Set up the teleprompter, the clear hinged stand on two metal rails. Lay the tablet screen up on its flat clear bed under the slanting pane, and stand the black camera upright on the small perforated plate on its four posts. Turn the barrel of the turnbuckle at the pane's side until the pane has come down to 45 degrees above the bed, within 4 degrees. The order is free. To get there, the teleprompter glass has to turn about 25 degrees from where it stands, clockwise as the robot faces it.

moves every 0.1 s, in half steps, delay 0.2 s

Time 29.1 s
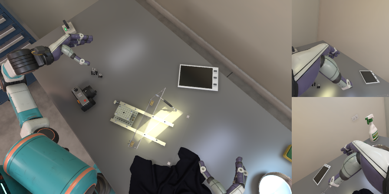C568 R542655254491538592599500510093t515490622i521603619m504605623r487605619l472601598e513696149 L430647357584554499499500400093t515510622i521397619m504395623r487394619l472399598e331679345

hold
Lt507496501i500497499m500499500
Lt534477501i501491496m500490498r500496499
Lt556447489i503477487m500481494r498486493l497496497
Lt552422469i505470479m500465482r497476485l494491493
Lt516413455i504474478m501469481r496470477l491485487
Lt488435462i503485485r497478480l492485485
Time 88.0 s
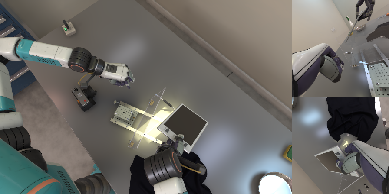C568 R514665276537547580480588457001t519546617i522564623m505562623r488560619l472600599e515611173 L464681332532594488406533508000t522456580i518450619m506464587r491469578l480468571e346630349

Re503472502 L499498502e511464502
Re502472504 Le511462502
Re502474504 L498498499e511468502
Re502476504 Le511470502
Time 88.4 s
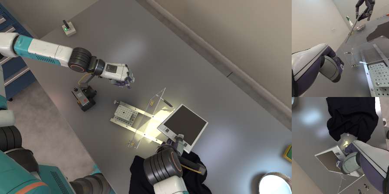C568 R514665276537547580481588457001t519546617i522564623m505562623r488560619l472600599e515604174 L464681332532594488406533508000t522456580i518450619m506464587r491469578l480468571e348622349

R499496497e502478504 Le511472502
Re502478504 Le511474502
Re504478505 Le511474502
Re504482505 Le508480502
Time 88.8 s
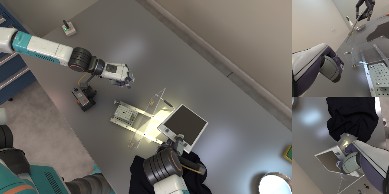C568 R514665276537547580480588457001t519547617i522564623m505562623r488560619l472600599e516599176 L464681332532594488406533508000t522456580i518450619m506464587r491469578l480468571e351615350

R498496499
Re502490501 Le504492500
L500496500
R500494500503500499500
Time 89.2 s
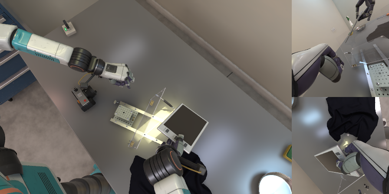C568 R514665276537547580480588457001t519547617i522564623m505562623r488560619l472600599e517595177 L464681332532594488406533508000t522456580i518450619m506464587r491469578l480468571e353611350

Re500496500 Le500496500
L498496499
hold
hold
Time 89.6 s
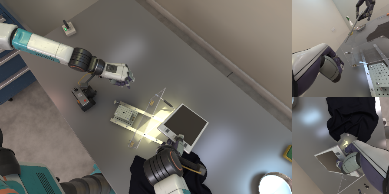C568 R514665276537547580480588458001t519547617i522564623m505562623r488560619l472600599e517594177 L464681332532594488406533508000t522456580i518450619m506464587r491469578l480468571e353609350

R498496499t501528478m500486493r500499500
hold
hold
R495506497501494498500
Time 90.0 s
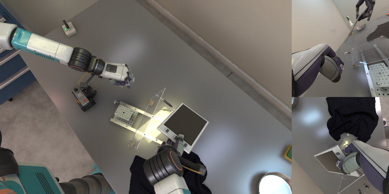C568 R514665276537547580480588458001t519547617i522564623m505562623r488560619l472600599e517593177 L464681332532594488406533508000t522456580i518450619m506464587r491469578l480468571e353609350

R491520495499488497500
R485534493500478496500e505534491
R481546493500470496500e508548484
R478554494502472497500e506542494
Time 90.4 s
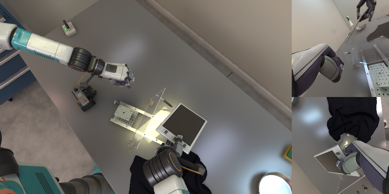C568 R513667276533547582483588456001t518547616i522564623m504562623r488560619l472600599e517595177 L464681332532594488406533508000t522456580i518450619m506464587r491469578l480468571e353609350

R476558497502478497500
R473560502502486497500
R474560508504496498500
R474554508505500499500
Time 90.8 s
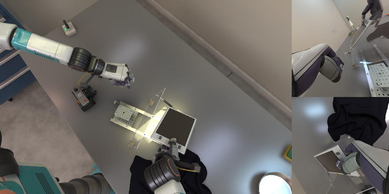C568 R508677275519546587493589454001t518547616i522564623m504562623r488560620l472600599e519604176 L464680332532594488406533508000t522456580i518450619m506464587r491469578l480468571e353609350

R475546506505500499500
R477544495510500499500
R481548486512500500500e497564475
R485550482510500504500e495556474
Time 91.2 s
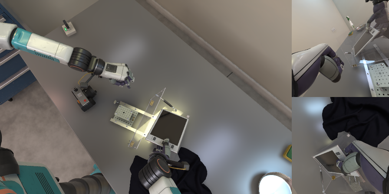C568 R502692277516543589497590456001t518547616i522564623m504562623r488560620l472600599e521613181 L464681332532594488406533508000t522456580i518450619m506464587r491469578l480468571e353609350

R492546483506500506500m500485493r500496499e494542480
R496530491e496526488
Ri497476492e498512496
R498502499
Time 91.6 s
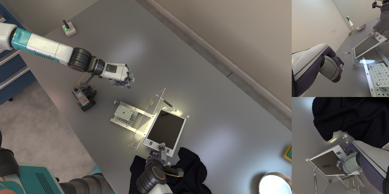C568 R499703274516538591495593463001t518547616i522563623m504562623r488561620l472600599e520625177 L464680332532594488406533508000t522456580i518450619m506464587r491469578l480468571e353609350

hold
R498500499496498502500t503525483i504481494m502487494
Rt501511494i502493499m501495498r500498500
R498500499495500501500t500501500i500501500m500501500r500501500
